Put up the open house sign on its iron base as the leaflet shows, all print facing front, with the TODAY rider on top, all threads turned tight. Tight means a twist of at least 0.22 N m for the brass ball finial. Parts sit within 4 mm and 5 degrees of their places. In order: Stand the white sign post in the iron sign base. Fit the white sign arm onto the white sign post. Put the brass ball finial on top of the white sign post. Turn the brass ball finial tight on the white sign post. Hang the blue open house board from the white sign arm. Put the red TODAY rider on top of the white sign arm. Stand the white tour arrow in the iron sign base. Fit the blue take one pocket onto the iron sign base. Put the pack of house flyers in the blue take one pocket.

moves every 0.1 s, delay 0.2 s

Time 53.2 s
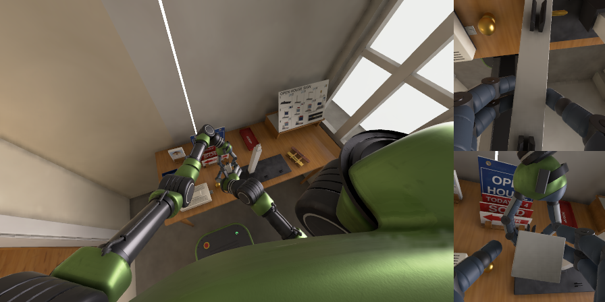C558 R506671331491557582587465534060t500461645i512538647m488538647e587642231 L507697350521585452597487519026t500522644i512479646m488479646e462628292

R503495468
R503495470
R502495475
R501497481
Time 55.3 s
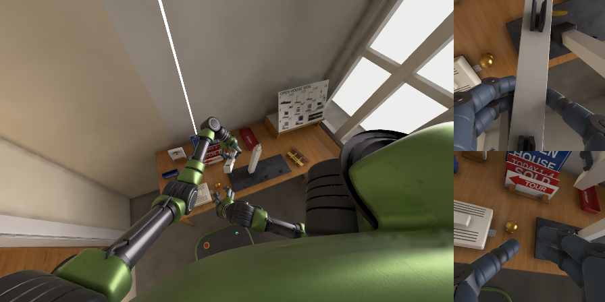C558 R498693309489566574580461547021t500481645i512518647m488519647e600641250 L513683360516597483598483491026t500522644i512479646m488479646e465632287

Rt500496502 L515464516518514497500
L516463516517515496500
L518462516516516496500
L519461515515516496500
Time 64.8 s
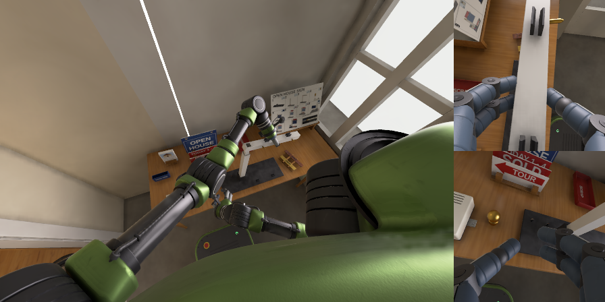C558 R497695308489567573579461548019t500481646i512517647m488518647e599641251 L564654366547586518536500407026t500523645i512480646m488480645e488610297

hold
L499497498
L499496498500500499500
L499493498501501497500t500475490m500521492
L498490498501501496500
L498487498502500494500
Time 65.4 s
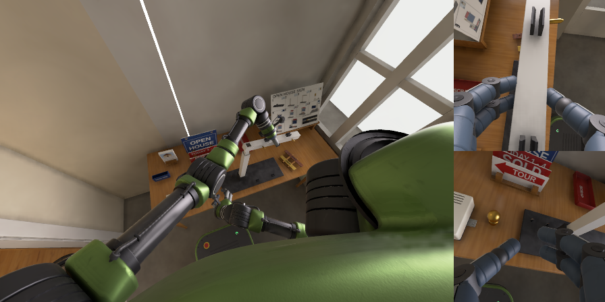C558 R497695308489567573579461548019t500481646i512517647m488518647e599641251 L564653366548586518536500407026t500523645i512480646m488480645e488610297

L498485498502500493500
L498485498502500493500
L498486498502501494500
L499490498502501496500
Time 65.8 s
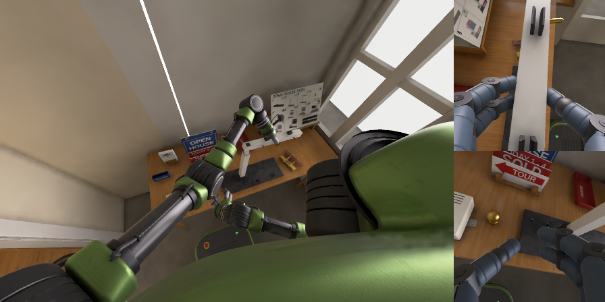C558 R497695308489567573579461548019t500481646i512517647m488518647e599641251 L564649366553582520535500406026t500523645i512480646m488480646e486613296

L499492499501500497500
hold
L499497498500500499500
hold
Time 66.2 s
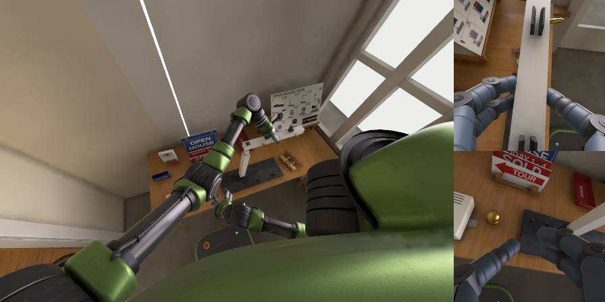C558 R497695308489567573579461548019t500481646i512517647m488518647e599641251 L564646366557579521535500406026t500523645i512480646m488480646e485615295

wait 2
L500500499501500500500
L500502499
L500504499501499501500
L500505498501499501500
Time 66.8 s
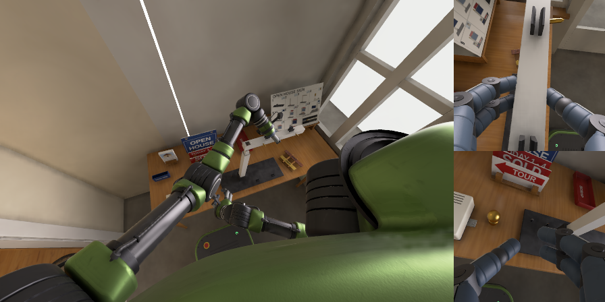C558 R497695308489567573579461548019t500481646i512517647m488518647e599641251 L564646366558579521535500406026t500523645i512480646m488480646e485615295

L499506498
L499506498
L499506499
L499506499
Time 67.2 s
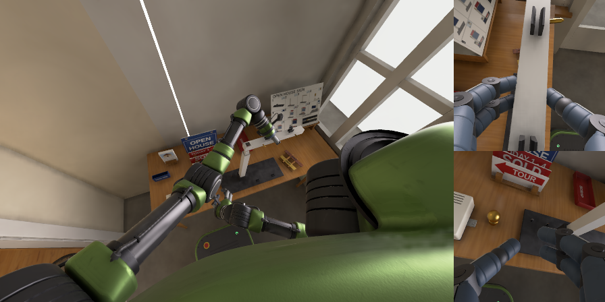C558 R497695308489567573579461548019t500481646i512517647m488518647e599641251 L564648366557579522535501406026t500523645i512480646m488480646e485616294

L499506499
L499506498
L499506498
L499505498
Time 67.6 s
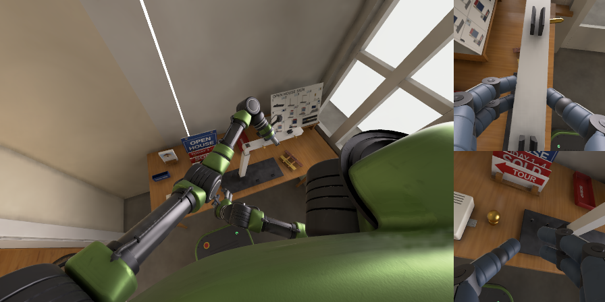C558 R497696308489567573579461548019t500481646i512517647m488518647e599641251 L564651366557579522535501406026t500523645i512480646m488480646e485616294

L499505499
L499506499
L499506499
L499506498
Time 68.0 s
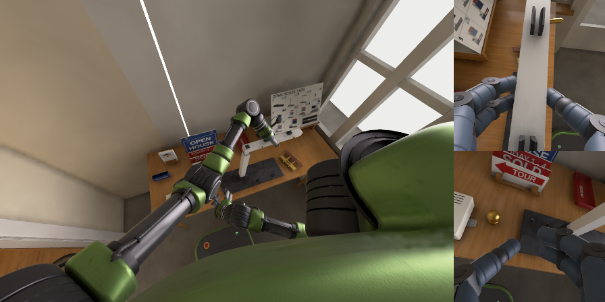C558 R497695308489567573579461548019t500481646i512517647m488518647e599641251 L564653366557579522535501406026t500523645i512480646m488480646e485616294

L499505498
L499506498
L500505498
L500506498
